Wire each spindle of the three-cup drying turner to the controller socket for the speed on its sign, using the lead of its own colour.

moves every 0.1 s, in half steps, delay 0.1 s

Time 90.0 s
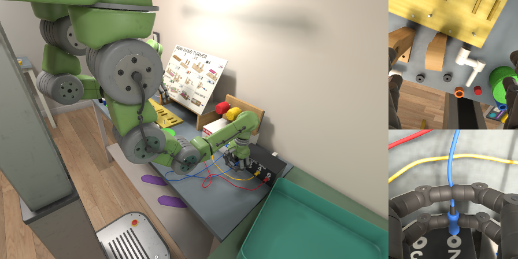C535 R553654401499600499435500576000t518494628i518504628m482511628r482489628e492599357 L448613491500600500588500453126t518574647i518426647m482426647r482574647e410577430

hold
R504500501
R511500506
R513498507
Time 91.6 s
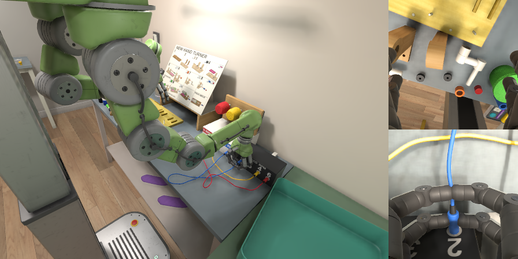C535 R557654404499600499435500576000t518494628i518504628m482510628r482489628e497597360 L448613491500600500588500453126t518574647i518426647m482426647r482574647e410577430

R499500496
R497500497
hold
hold
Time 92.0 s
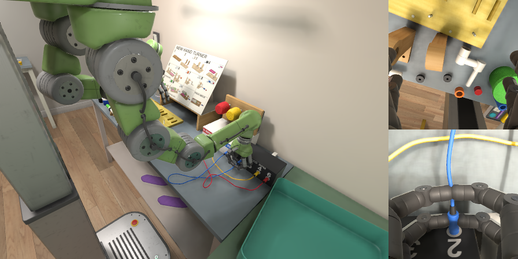C535 R557654404499600499435500576000t518494628i518504628m482510628r482489628e496597359 L448613491500600500588500453126t518574647i518426647m482426647r482574647e411577430

Rt501516488i500476480m500475482r500526482
Rt500505495i500490491m500487492r500514491
Rt500492501i500508500m500502501r500499500
Rt500488502i500515502m500508502r500493502
Rt500488503i500516503m500508503r500492502
Ri500510502m500508502r500493502
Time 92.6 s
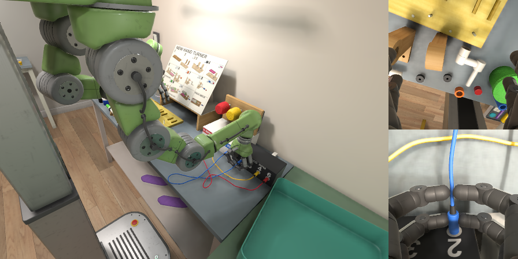C535 R557654404499600499435500576007t518487629i518510629m482513629r482486629e496597359 L448613491500600500588500453126t518574647i518426647m482426647r482574647e410577430

Rt500498500i500503501m500503501r500497501
Rt500501500m500500499r500500501
R499486499i500499500m500499500r500501500
R497468497m500499500
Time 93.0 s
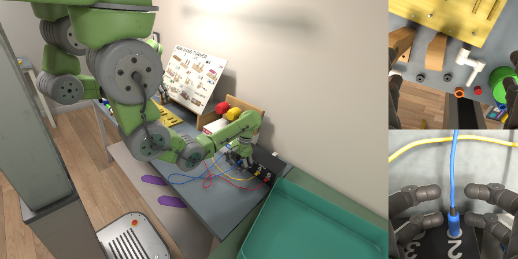C535 R557654404499600499435500576023t518481631i518519631m482520631r482480631e496597359 L448613491500600500588500453126t518574647i518426647m482426647r482574647e410577430

R490448493
R480434483
R468432470t500497500i500503500m500503500r500497500
R455438457500500500500
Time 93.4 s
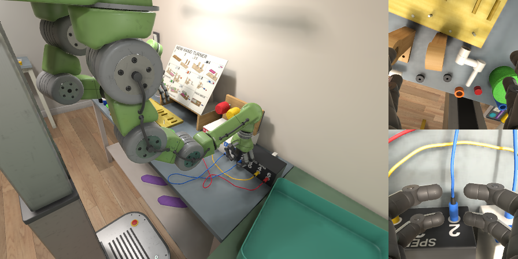C535 R555644403499600499435500576021t518482631i518519631m482519631r482481631e494596358 L448613491500600500588500453126t518574647i518426647m482426647r482574647e410577430

R450448446t500495500i500505500m500505500r500495500
R451458436500500500500
R456466431t500496500i500504500m500504500r500496500
R461474429t500496500i500504500m500504500r500496500
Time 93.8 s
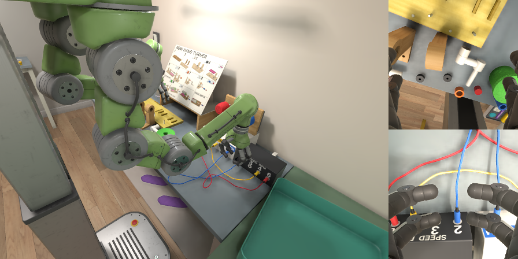C535 R546632392501600500435500576031t518477631i518523631m482523631r482477631e485594350 L448613491500600500588500453126t518574647i518426647m482426647r482574647e410577430

R468482436
R477488450t500495500i500505500m500505500r500495500
R485492470500500500500
R493496487
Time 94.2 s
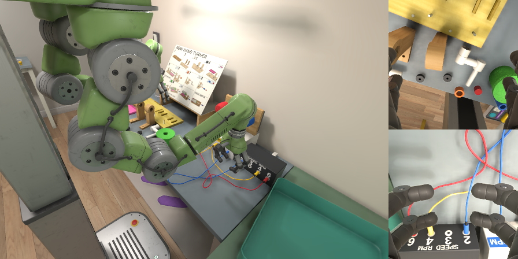C535 R539628378500600500435500576040t518472631i518528631m482528631r482472631e476592343 L448613491500600500588500453126t518574647i518426647m482426647r482574647e410577430

Re492464497
hold
Re494464497
hold
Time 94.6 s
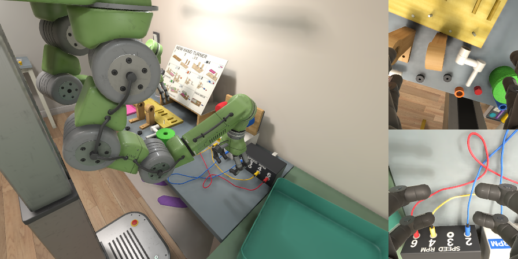C535 R538627377501600500435500576045t518470631i518530631m482530631r482470631e474592342 L448613491500600500588500453126t518574647i518426647m482426647r482574647e410577430

hold
hold
hold
hold
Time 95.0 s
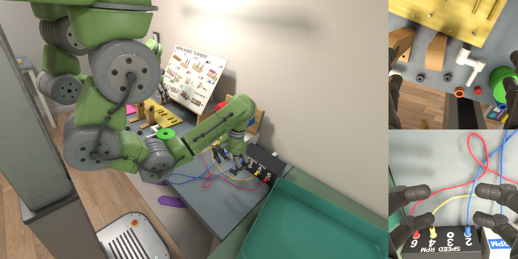C535 R538627377500600500435500576045t518470631i518530631m482530631r482470631e474592342 L448613491500600500588500453126t518574647i518426647m482426647r482574647e410577430

hold
hold
hold
hold
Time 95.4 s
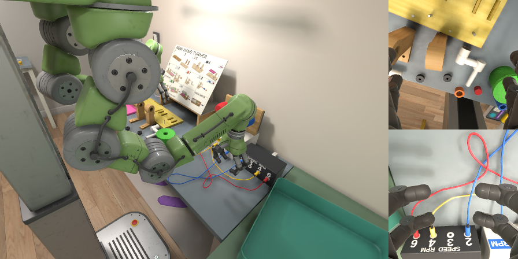C535 R538627377500600500435500576045t518470631i518530631m482530631r482470631e474592342 L448613491500600500588500453126t518574647i518426647m482426647r482574647e410577430

done
